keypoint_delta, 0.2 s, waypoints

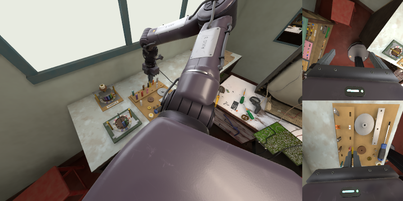R -3 466 568, 0 100 0, 71 0 -70, 5. L -475 276 -43, 0 100 0, 45 0 89, 110. Base. Head -63 50. Camera 611, 0 77 64, 100 0 0

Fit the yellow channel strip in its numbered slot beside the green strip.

R472484452501500493499500505 L500500500500500500500500500 B500500500 E500500
